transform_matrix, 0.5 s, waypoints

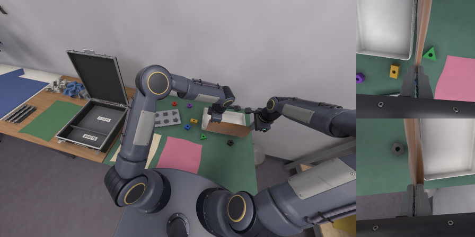R 486 -302 996, 14 0 -99, 99 3 14, 3. L 486 -84 995, 14 1 -99, -99 -3 -14, 3. Base. Head 14 54. Camera 44 16 1576, 56 14 -81, 24 -97 0
right matrix: -0.032 0.990 0.141 0.486 0.999 0.031 0.004 -0.302 0.000 0.141 -0.990 0.996; gripper: 0.003
left matrix: 0.032 -0.989 0.142 0.486 -0.999 -0.031 0.009 -0.084 -0.005 -0.142 -0.990 0.995; gripper: 0.003
base: 0.000 0.000 0.000
head: 0.243 0.948

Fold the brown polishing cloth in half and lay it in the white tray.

right matrix: -0.031 0.974 0.223 0.570 1.000 0.031 0.001 -0.300 -0.006 0.223 -0.975 0.994; gripper: 0.006
left matrix: 0.033 -0.976 0.216 0.568 -0.999 -0.031 0.012 -0.082 -0.005 -0.217 -0.976 0.993; gripper: 0.005
head: 0.244 0.946
